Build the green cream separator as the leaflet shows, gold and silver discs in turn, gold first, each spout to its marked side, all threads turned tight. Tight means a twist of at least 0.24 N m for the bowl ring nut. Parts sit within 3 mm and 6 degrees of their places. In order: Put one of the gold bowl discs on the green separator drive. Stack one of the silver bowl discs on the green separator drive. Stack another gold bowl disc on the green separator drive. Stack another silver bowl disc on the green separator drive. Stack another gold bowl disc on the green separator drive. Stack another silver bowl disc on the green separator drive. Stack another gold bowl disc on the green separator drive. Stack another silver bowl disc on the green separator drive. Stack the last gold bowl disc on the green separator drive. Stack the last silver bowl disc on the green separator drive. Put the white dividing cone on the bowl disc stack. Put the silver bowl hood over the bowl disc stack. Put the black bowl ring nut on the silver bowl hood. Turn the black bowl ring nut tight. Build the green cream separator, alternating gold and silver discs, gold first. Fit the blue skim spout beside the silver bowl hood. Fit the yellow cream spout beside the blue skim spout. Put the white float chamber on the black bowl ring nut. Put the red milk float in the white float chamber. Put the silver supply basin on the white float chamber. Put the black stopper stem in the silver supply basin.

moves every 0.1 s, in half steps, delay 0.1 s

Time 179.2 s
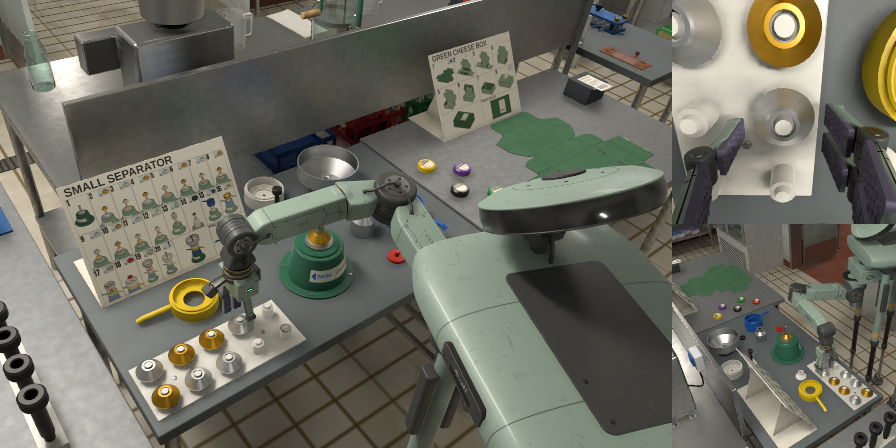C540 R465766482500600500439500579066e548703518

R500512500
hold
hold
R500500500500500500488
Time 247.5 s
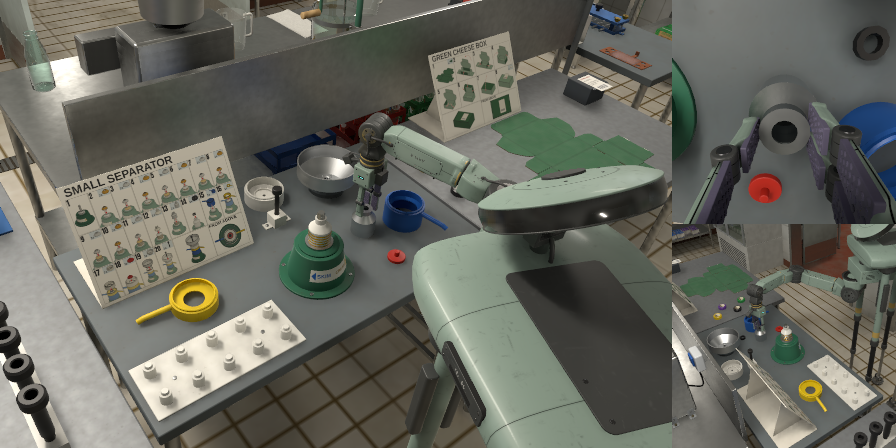C540 R541753575500600500561500579040e613707523

R479402474
R470396460
R465402454
R460406447
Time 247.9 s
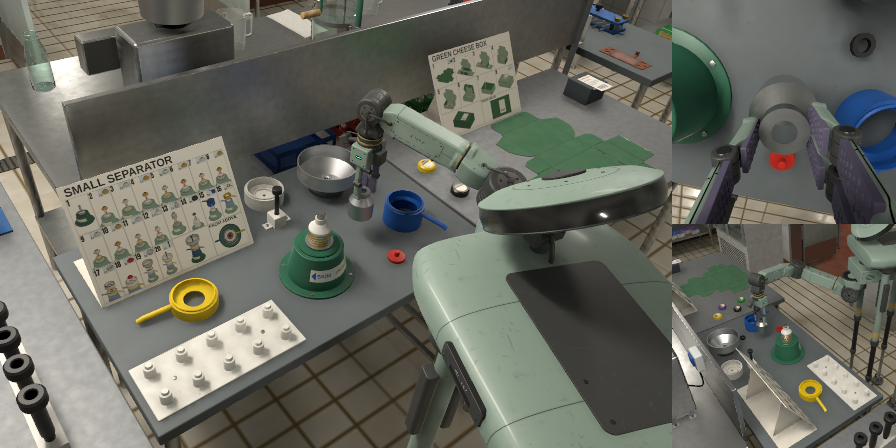C540 R536734569500600500561500579040e610697521

R459410443
R454414438
R452418437
R448426432
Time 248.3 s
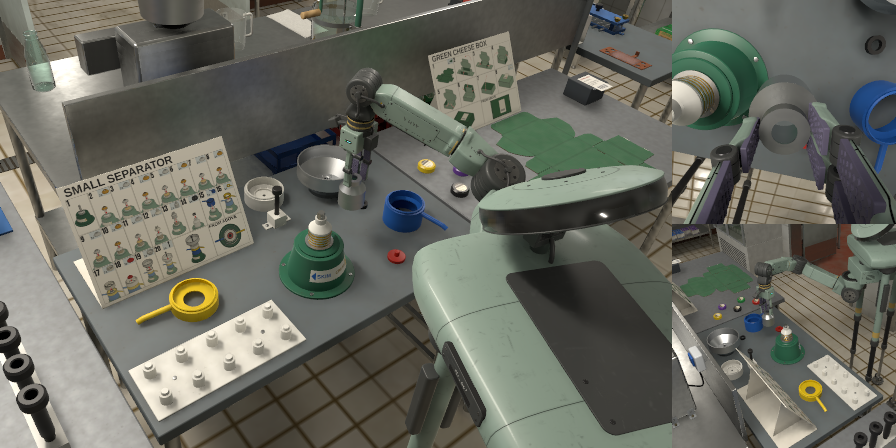C540 R528716557500600500561500579040e604687519

R444434427
R441450420
R439468421
R448488432
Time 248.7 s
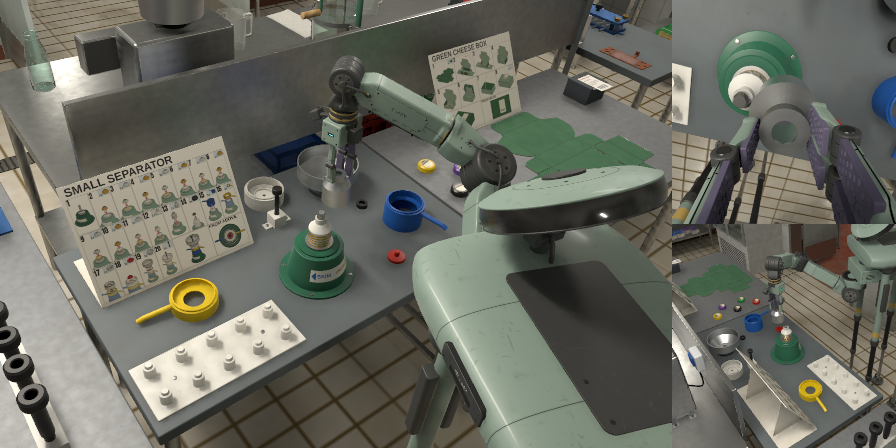C540 R516704542500600500561500579040e596678517

R461500449
R481506473
R495504491
hold
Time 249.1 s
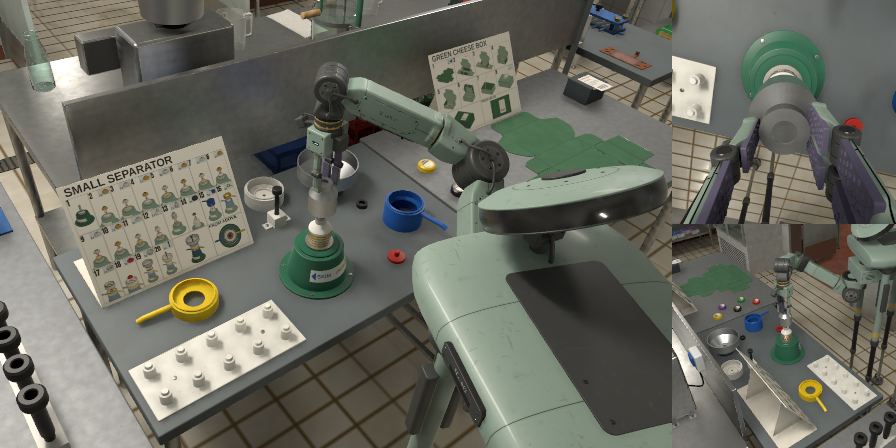C540 R509703533500600500561500579040e591676516

hold
R498516501
R497536499e505522513
R498554501
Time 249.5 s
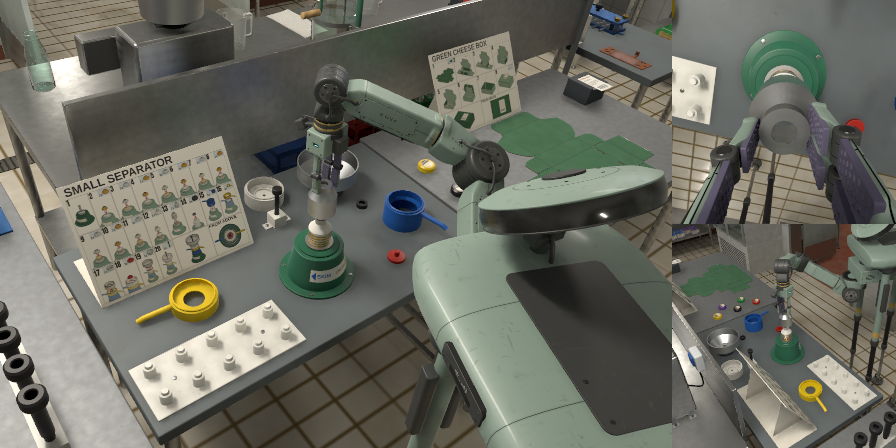C540 R509705533500600500561500579040e592677516

R500564500
R500572500
R500576500
R500568500
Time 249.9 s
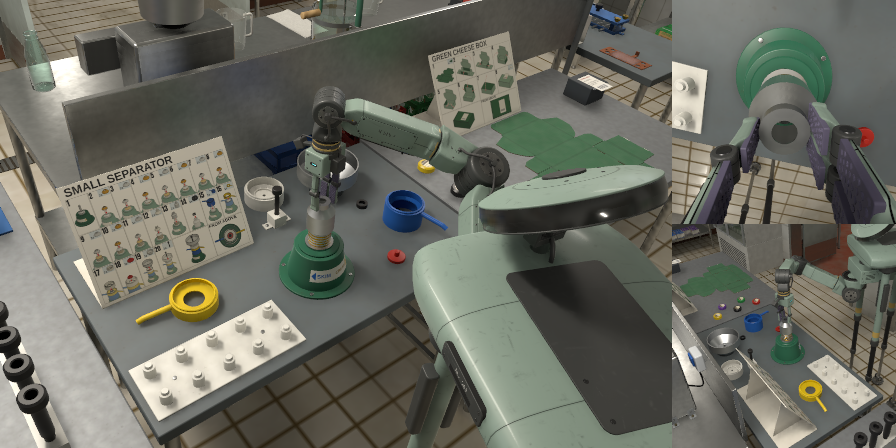C540 R509719533500600500561500579040e594683519

R500550500
R500526500
R500512500
hold
